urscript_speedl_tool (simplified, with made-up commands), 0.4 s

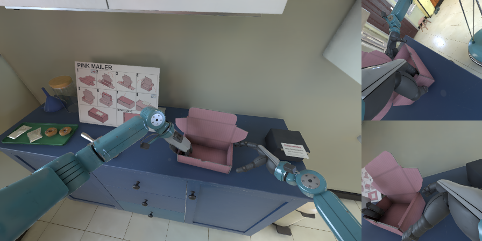R 223 508 329, -89 42 19, 23 3 97, 96, tips 16 -18 121, 22 107 123, 4 107 125. L -4 542 362, -4 98 18, -97 -8 25, 3, tips 15 -40 122, 19 -58 123, 5 -58 123. Base. Head 10 44. Camera 1361, 0 69 72, 100 0 0

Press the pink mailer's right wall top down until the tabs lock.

right: speedl(in_tool([-0.001, 0.001, -0.004, 0.00, 0.00, 0.00]), a=5)
right: rq_move(0)
right: set_thumb([-0.002, -0.009, -0.006])
right: set_index([0.000, 0.016, -0.009])
right: set_middle([0.000, 0.017, -0.010])
left: speedl(in_tool([0.000, 0.002, 0.000, 0.00, 0.00, 0.00]), a=5)
left: rq_move(255)
left: set_thumb([0.000, 0.000, 0.000])
left: set_index([-0.001, -0.004, 0.003])
left: set_middle([0.000, 0.000, 0.000])
set_base([0.000, 0.000, 0.000])
set_head([0.00, 0.00])
